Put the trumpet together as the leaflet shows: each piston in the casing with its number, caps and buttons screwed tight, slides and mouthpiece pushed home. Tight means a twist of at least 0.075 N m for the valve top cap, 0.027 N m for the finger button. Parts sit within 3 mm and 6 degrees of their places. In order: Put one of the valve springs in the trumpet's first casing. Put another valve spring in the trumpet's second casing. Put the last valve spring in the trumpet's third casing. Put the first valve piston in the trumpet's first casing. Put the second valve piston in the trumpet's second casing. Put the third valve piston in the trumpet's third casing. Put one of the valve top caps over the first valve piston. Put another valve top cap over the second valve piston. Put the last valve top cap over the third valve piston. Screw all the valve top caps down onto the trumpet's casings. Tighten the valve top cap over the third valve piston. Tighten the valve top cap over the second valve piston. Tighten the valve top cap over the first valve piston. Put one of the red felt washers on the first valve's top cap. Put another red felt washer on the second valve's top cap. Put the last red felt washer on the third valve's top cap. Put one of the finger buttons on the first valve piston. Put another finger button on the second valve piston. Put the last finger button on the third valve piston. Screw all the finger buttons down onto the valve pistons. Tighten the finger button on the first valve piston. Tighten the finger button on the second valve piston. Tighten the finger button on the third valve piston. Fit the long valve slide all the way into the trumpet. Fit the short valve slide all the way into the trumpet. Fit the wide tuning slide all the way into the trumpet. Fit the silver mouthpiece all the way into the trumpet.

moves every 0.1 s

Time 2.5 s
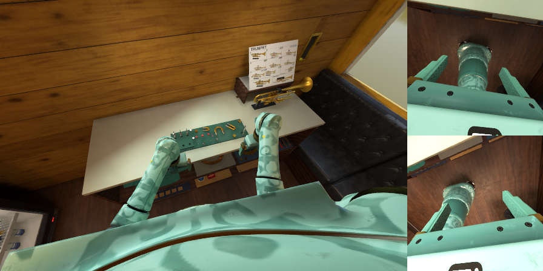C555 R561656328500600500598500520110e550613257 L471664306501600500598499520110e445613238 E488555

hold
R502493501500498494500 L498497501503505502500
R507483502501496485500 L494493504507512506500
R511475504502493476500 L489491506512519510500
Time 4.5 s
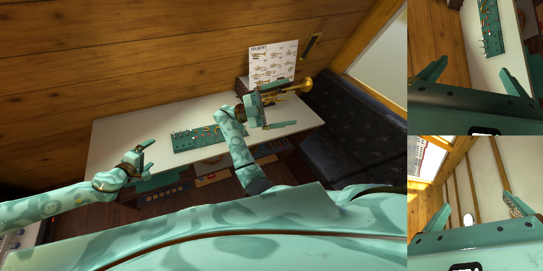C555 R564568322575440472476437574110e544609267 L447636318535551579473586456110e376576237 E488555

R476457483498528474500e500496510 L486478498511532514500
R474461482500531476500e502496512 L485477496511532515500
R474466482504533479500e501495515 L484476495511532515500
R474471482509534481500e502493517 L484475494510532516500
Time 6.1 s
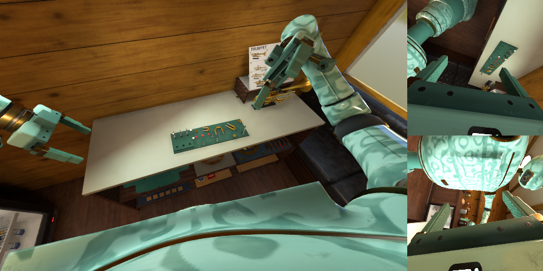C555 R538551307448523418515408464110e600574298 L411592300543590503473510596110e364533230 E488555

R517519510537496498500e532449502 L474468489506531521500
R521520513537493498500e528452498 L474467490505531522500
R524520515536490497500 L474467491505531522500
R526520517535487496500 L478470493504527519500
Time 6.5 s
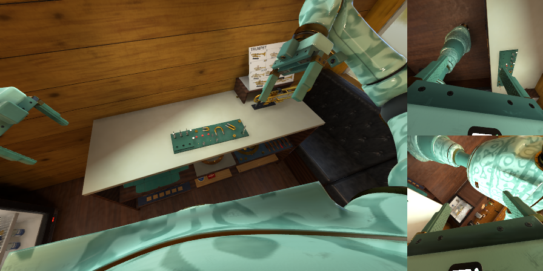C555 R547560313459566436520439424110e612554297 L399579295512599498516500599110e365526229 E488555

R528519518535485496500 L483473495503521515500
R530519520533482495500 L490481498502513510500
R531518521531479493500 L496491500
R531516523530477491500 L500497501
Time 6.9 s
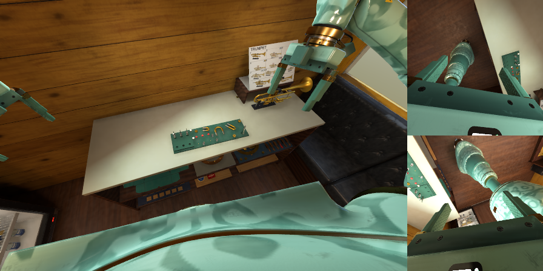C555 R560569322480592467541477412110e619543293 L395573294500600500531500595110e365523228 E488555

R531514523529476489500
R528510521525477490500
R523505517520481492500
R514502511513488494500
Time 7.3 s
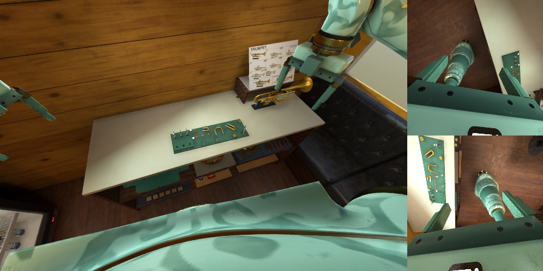C555 R571572330499600497565499424110e624539287 L395572295500600500531500595110e365523228 E488555

R506500505506495497500
hold
R499500500
hold
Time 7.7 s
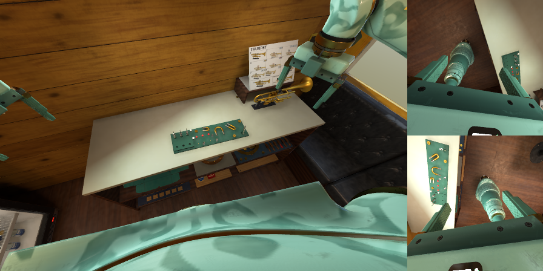C555 R571572331500600500567500426110e624538286 L395573295500600500531500595110e365523228 E488555

B500499500
B502495500
B503490501
B504486501
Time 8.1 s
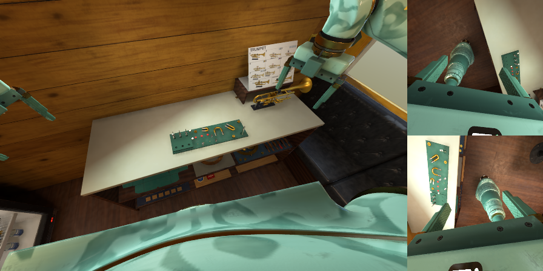C555 R571572331500600500567500425110e625539286 L395573295500600500531500595110e366523229 E488555

B506481501
B508476502
B510471503
B511467503
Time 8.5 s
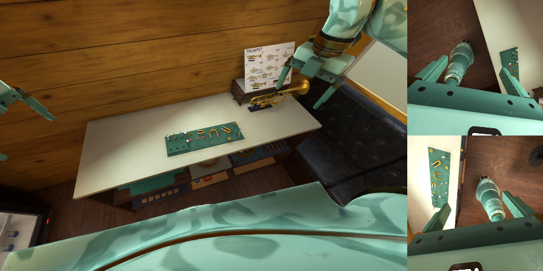C555 R571572331500600500567500425110e623539285 L395573295500600500531500595110e364523228 E488555

B512463503
B513459503
R502500500 B514455503
B516451504
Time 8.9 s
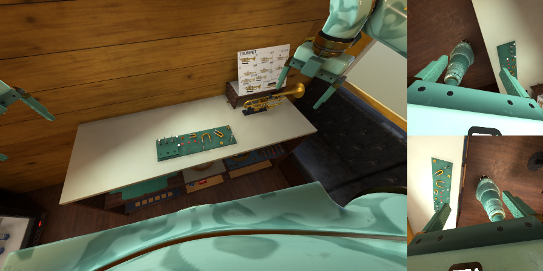C555 R571572331500600500567500425110e622538285 L395573295500600500531500595110e363523227 E488555

B517448504
B518445504
B519443504
B519441505
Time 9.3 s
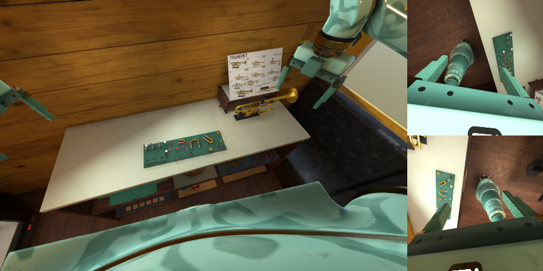C555 R571572331500600500567500425110e622538284 L395572295500600500531500595110e362523227 E488555

B520438505
B521436505
B521436505
B521435505
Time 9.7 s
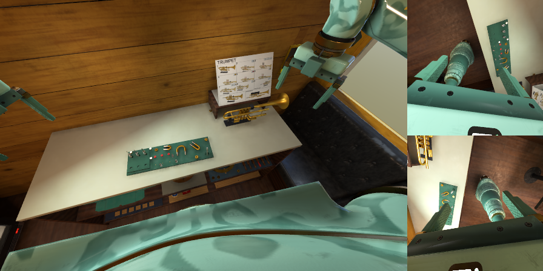C555 R571572331500600500567500425110e624538286 L395572295500600500531500595110e365523228 E488555

B521434505
B521434505
B522434505
B522433505
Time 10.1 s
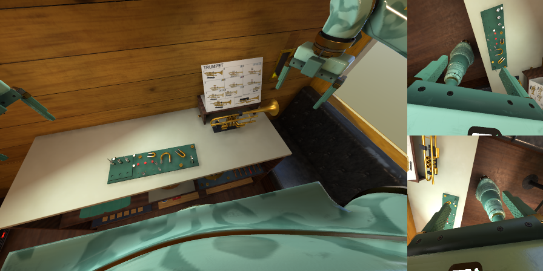C555 R571572331500600500567500425110e621538284 L395572295500600500531500595110e362523227 E488555

B521435505
B521436505
B520438505
B519440504
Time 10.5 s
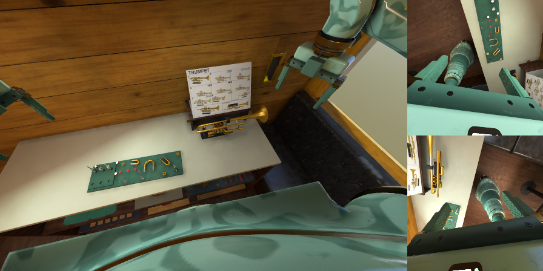C555 R571573331500600500567500425110e621538284 L395572295500600500531500595110e362523227 E488555

B519442504
B518445504
B517448504
B516450504
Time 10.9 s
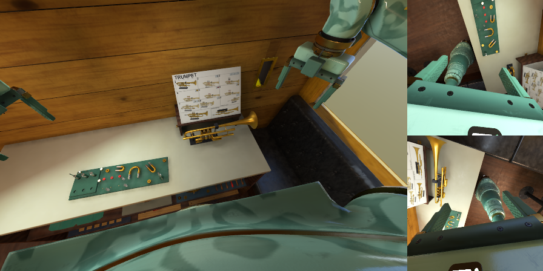C555 R571573331500600500567500425110e622538284 L395572295500600500531500595110e362523227 E488555

B515454504
B514458503
B512462503
B511466503
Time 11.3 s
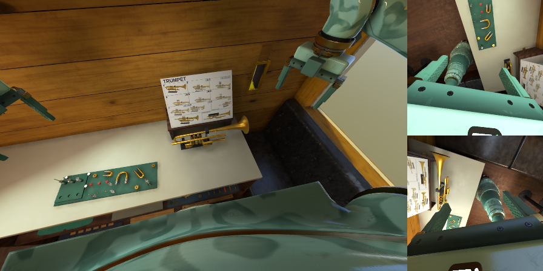C555 R571573331500600500567500425110e622538284 L395572295500600500531500595110e363523227 E488555

B510470502
B508474502
B506480502
B505485501
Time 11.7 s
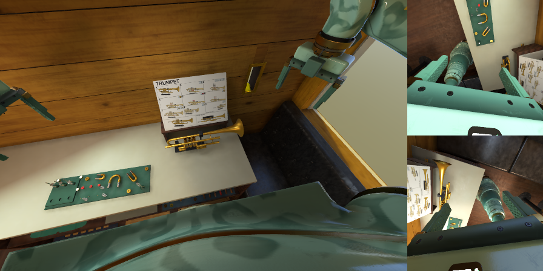C555 R571573331500600500567500425110e623538285 L395572295500600500531501595110e364523228 E488555

B504489501
B502494501
hold
hold
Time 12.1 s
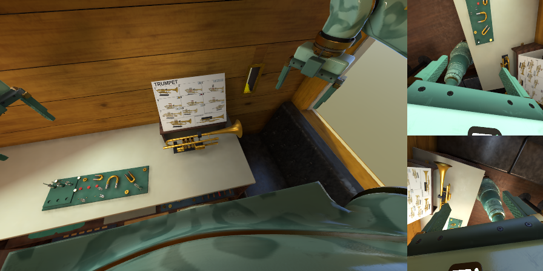C555 R571573331500600500567500425110e624538286 L395572295500600500531500595110e365523228 E488555

hold
hold
hold
hold
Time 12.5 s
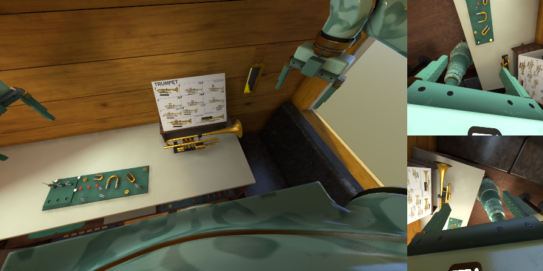C555 R571572331500600500567500425110e624538286 L395572295500600500531500595110e365523228 E488555

R500501500 L500501500
R500504499e500504500 L500504499e500507500
R500508499e500507500 L500509499e499514500
R500512499e500511500 L500512499e499518501
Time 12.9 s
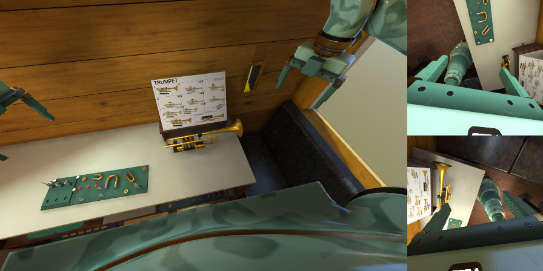C555 R571572331500600500567500425110e624537286 L395573295500600500531500595110e365523229 E488555

R500515500e500514500 L500514500e499519500
R500519500e500517500 L500519500e500522501
R500522500e500520500 L500522500e500525501
R500524500e501522499 L500524500e499526501
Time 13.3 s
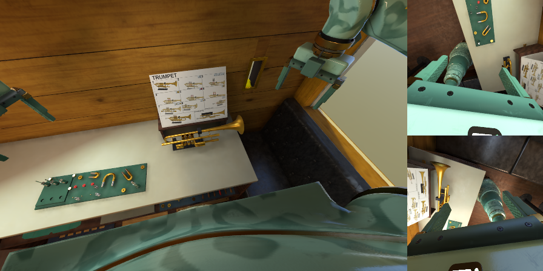C555 R571573331500600500567500425110e625536285 L395573294500600500531500595110e365524228 E488555

R500523499e501520499 L500523500e499523500
R500522499e501519499 L500522499e500521501
R501520500e500519500 L500520499e500522500
R501521500e500520500 L500521500e500523500
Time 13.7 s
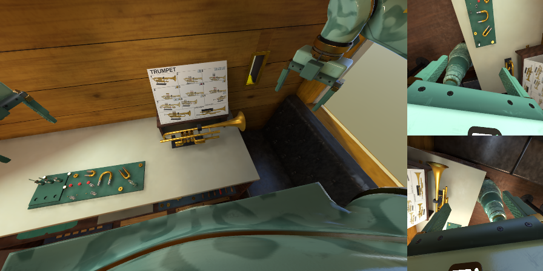C555 R572574330500600500567500425110e625536285 L395574294500600500531500595110e364525228 E488555

R500523500e500522500 L500523500e499526500
R500521500e500522501 L500521500e499525501
R500519500e500520501 L500519500e500521501
R500520499e500520501 L500520500e500521501
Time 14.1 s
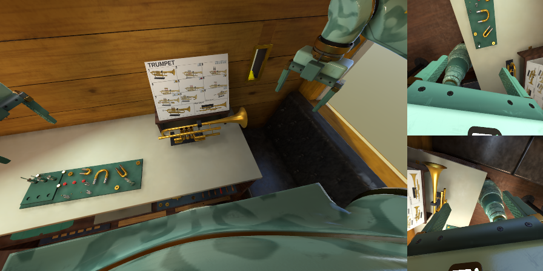C555 R572574330500600500567500425110e625536284 L395574294500600500531500595110e364526228 E488555

R500521499e500522501 L500522499e499525500
R500522500e500522501 L500522499e499525501
R500519500e500518500 L500519500e500520501
R500519500e500518501 L500519500e500520501
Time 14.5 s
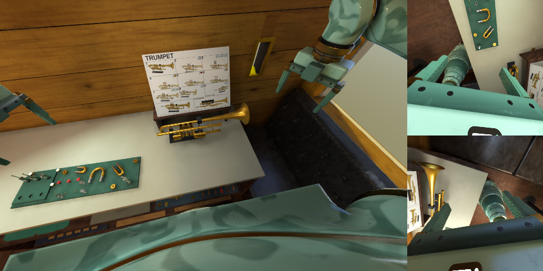C555 R572574329500600500567500425110e626536284 L396574293500600500531500595110e364527227 E488555

R500521500e500521501 L500521499e499524501
R500519499e500520501 L500519499e499522501
R500516499e500516501 L500516500e500517501
R500519500e500518501 L500519500e500520502
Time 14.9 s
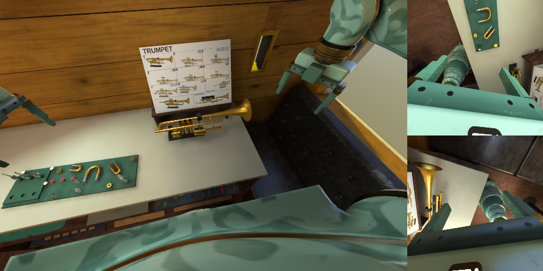C555 R572574328500600500567500425110e626536283 L396574292500600500531500595110e364528226 E488555

R500520500e500521501 L500520500e500523502
R500521500e500522501 L500521500e499524502
R500518500e500519501 L500518500e500520501
R500518499e500518501 L500518499e499520502
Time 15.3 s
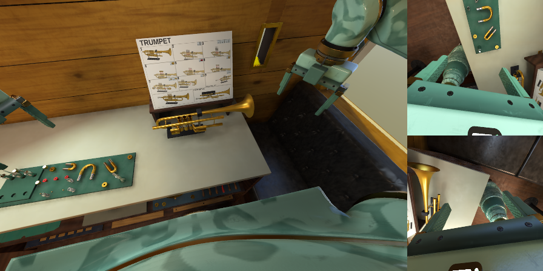C555 R572574326500600500567500425110e627536282 L396574290500600500531500595110e364529225 E488555

R500516499e500517501 L500516499e500519501
R500517500e501516501 L500517499e499518502
R500517500e501517501 L500517500e499519502
R500519500e501519501 L500519500e499521502
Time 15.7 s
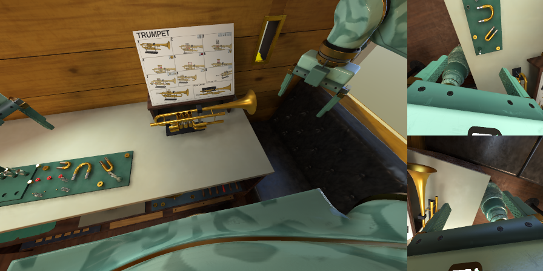C555 R573574325500600500567500425110e627536280 L396574289500600500531500595110e364530224 E488555

R500519500e501520502 L500519500e499521502
R500521500e501522502 L500521500499500500500e499523502
R500521499e501523502 L500521500e499525503
R501521499e501523502 L500522499e498526502
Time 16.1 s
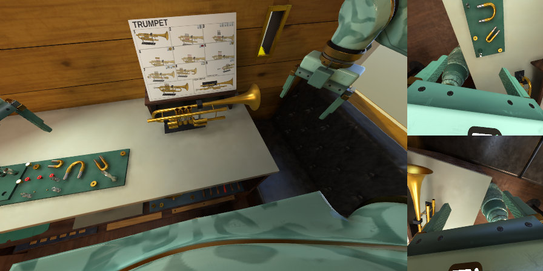C555 R573574322500600500567500425110e628536278 L397574286500600499531501595110e364530222 E488555

R501522500e501523502 L500522499e498526501
R500523500e501523502 L500522499e498526501
R500521499e501523502 L500521500e498525502
R500518499e500522503 L501518500e498525502
